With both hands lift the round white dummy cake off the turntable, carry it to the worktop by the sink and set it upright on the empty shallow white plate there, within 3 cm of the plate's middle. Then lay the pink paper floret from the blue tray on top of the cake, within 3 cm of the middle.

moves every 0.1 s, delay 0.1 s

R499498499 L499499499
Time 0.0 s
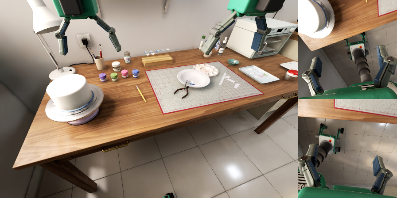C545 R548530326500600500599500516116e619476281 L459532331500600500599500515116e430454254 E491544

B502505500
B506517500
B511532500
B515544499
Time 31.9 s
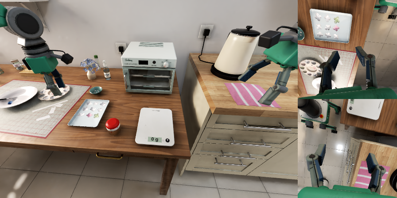C541 R568547320474597502509500600093e642504258 L411568348500600499524499403042e376477277 E505540

L510548527
L508549524501502500500e514531537
L507550519e512533533
L504546512e510529526
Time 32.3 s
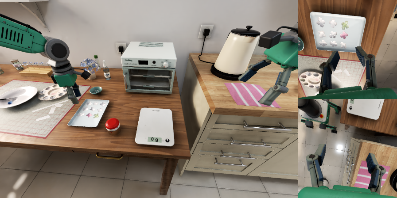C541 R569547319474597502509500600093e642504258 L415590359500600499522499402042e382487293 E505540

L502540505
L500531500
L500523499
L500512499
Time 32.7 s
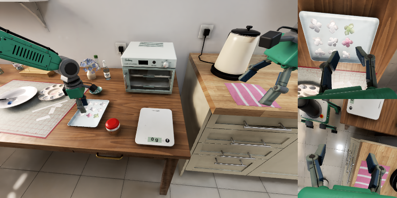C541 R569547319474597502509500600093e642504258 L416606361500600499521499402042e386497301 E505540

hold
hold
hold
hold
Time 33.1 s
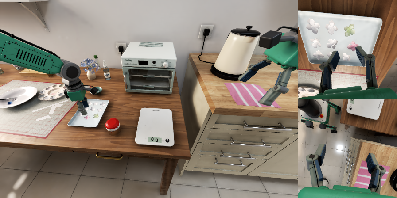C541 R569547319474597502509500600093e642504258 L416608361500600500521500402042e387499303 E505540

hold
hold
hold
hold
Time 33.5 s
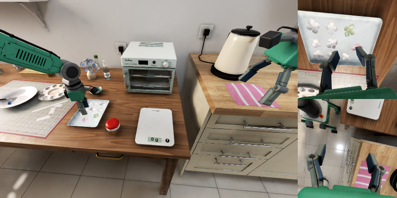C541 R569547319474597502509500600093e642504258 L416608361500600500521500402042e387499303 E505540

L499498497500501500506
L498498485500505500500
L496497473501507500500
L497497478501505500500
L499498491500502500500
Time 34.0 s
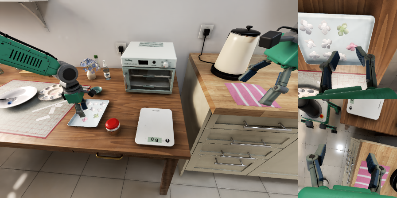C541 R569547319474597502509500600093e642504258 L415608355500600500516500401042e384496300 E505540

L500499499
hold
hold
hold
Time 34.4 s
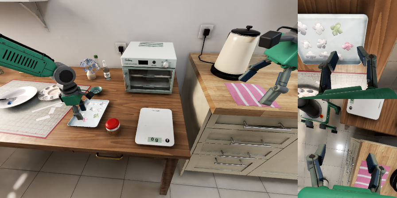C541 R569547319474597502509500600093e642504258 L415608354500600500514500401048e384495299 E505540

hold
L500510499
L500520499
L500523499
